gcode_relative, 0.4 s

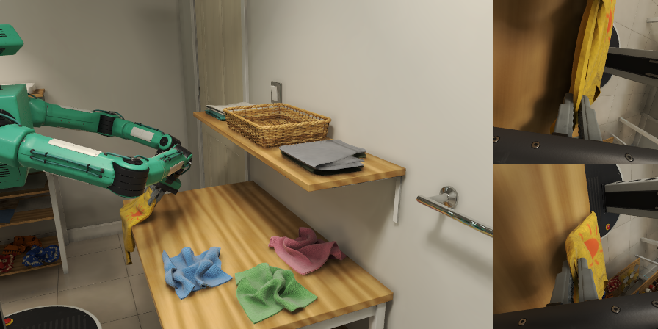R 528 -69 69, -53 14 -83, -84 1 54, 7. L 529 65 69, -54 -15 -83, -83 -1 55, 8. Base. Camera 329 -1589 679, 34 89 -30, 93 -36 -2

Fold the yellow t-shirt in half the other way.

T1 G91 G1 X23.8 Y-0.8 Z-37.4 A0.3 B8.8 C0.0 S5.7
T2 G91 G1 X23.4 Y0.1 Z-37.9 A-0.4 B8.8 C0.0 S5.2
